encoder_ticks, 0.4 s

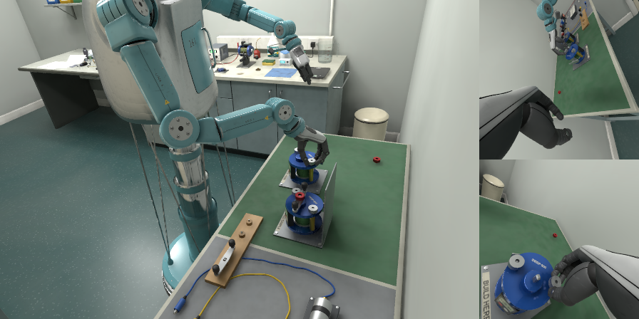R joints 21 22 -38 89 18 -56 18, 478 -139 99, 0 0 -100, 94 33 0, 15, tips 14 32 124, 25 63 125, 6 62 124. L joints 44 67 -64 104 73 -35 -39, 458 297 211, 31 14 -94, -42 91 0, 11, tips 16 -28 124, 16 -65 125, 6 -43 74. Torso joints 491. Base. Camera 459 -999 656, -20 82 -53, 98 18 -9
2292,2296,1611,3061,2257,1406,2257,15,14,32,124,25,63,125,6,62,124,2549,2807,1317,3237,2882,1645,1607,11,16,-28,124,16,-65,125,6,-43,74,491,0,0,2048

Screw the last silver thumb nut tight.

2256,2200,1646,3067,2000,1284,2533,1,17,49,118,23,55,122,6,55,122,2549,2806,1317,3236,2882,1645,1607,11,16,-28,124,15,-65,125,6,-43,74,491,0,0,2048
